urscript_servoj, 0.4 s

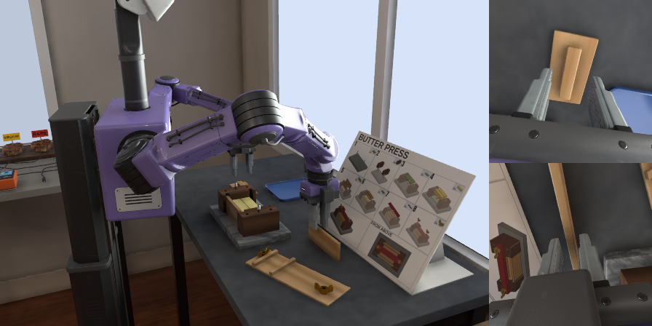R joints 121 26 46 98 98 72 -72, 510 -132 66, 0 0 -100, -96 -26 0, 24. L joints 148 83 25 134 -60 -97 1, 360 307 70, -1 0 -100, 97 23 -1, 46. Torso joints 729. Base. Camera 163 -1246 651, 13 93 -33, 99 -14 -3
servoj([2.1157, 0.4570, 0.8024, 1.7072, 1.7022, 1.2525, -1.2552]) # right
rq_move(190) # right
servoj([2.5855, 1.4454, 0.4392, 2.3474, -1.0553, -1.7012, 0.0190]) # left
rq_move(129) # left
set_torso([0.729])
set_base([0.000, 0.000, 0.0000])

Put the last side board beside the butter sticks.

servoj([2.0952, 0.4556, 0.7975, 1.7058, 1.6921, 1.2302, -1.2409]) # right
servoj([2.5851, 1.4446, 0.4393, 2.3471, -1.0549, -1.7004, 0.0188]) # left
set_base([0.000, 0.000, -0.0001])
